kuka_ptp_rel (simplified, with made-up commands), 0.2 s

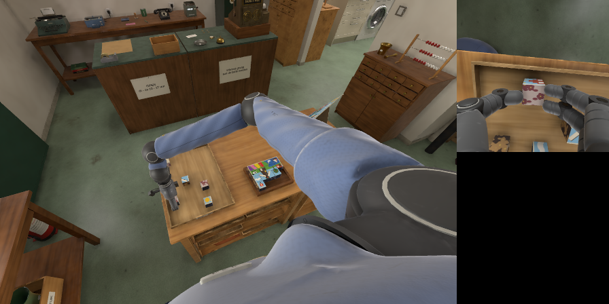R joints 67 20 -101 94 -72 -23 167, 639 8 43, 0 0 -100, 100 -7 0, 33, tips 0 -28 158, 15 28 160, -15 28 159. Torso joints 908. Base. Head -28 50. Camera 126 -40 959, 56 -30 -77, -47 -88 0

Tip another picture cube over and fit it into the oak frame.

PTP_REL {A1 0.42, A2 0.23, A3 0.35, A4 0.73, A5 -0.69, A6 0.23, A7 0.57}
GRIP(17.4)
SET_thumb({thumb_x 0.0, thumb_y 1.4, thumb_z 0.0})
SET_index({index_x 0.0, index_y -1.3, index_z 0.5})
